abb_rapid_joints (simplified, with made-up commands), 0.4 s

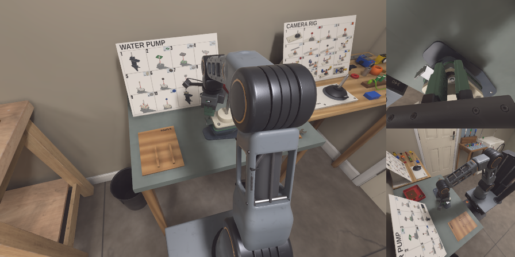R joints 6 20 98 0 62 115, 512 -47 96, 0 0 -100, 86 -51 0, 15. Torso joints 424. Base. Head -14 49. Camera 16 147 590, 64 -16 -75, -25 -97 0
MoveAbsJ [5.9,19.8,98.3,-0.2,62.0,114.8], v10, fine, tool0;
g_MoveTo 15.1;
Set_torso [424.4];
Set_base [0.0,0.0,0.0];
Set_head [-14.3,48.6];

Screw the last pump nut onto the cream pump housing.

MoveAbsJ [6.0,17.7,101.3,0.1,60.9,61.7], v40, fine, tool0;
